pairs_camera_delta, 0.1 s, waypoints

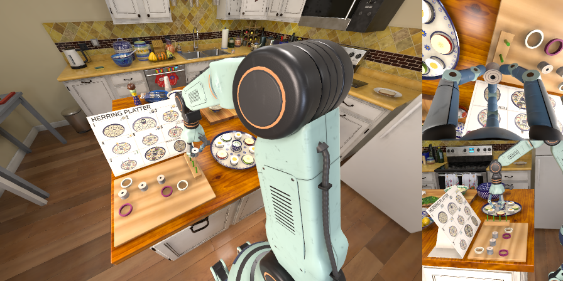R -74 47 648, 0 72 69, -98 14 -14, 29, tips 0 -23 146, 20 11 146, -19 11 146. Base. Camera 616, 0 -72 -70

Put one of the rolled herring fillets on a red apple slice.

position x=+25 y=-14 z=+8 rotation rx=+0.0 ry=-0.4 rz=-0.7 grip=-14 thumb thumb_x=+0 thumb_y=+3 thumb_z=-1 index index_x=-4 index_y=-2 index_z=-2 middle middle_x=+4 middle_y=-2 middle_z=-2 | base forward=+0 left=+0 turn_left=+0.0
